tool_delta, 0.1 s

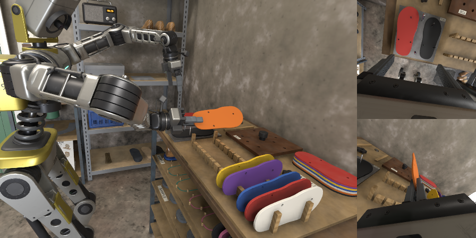R 95 273 735, 95 3 31, 23 -76 -61, 3. L -4 198 979, 19 98 8, 38 0 -93, 110. Base. Camera 439, 2 35 94, 100 -7 0

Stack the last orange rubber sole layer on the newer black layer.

R537466498499499482497 L500500500 B500500500
